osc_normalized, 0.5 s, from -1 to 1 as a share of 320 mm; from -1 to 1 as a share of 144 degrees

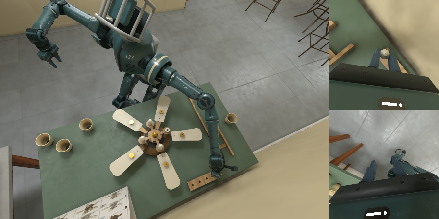R 372 -356 195, 0 0 -100, -91 -42 0, 44. L 225 858 71, -8 49 -87, 99 17 1, 22. Base. Camera 532 545 1024, -39 -19 -90, -62 78 11

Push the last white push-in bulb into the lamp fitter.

[0.000, 0.000, 0.000, 0.000, 0.000, 0.000, 0.21, 0.000, 0.000, 0.000, 0.000, 0.000, 0.000, 1.00, -0.001, 0.021, 0.069]
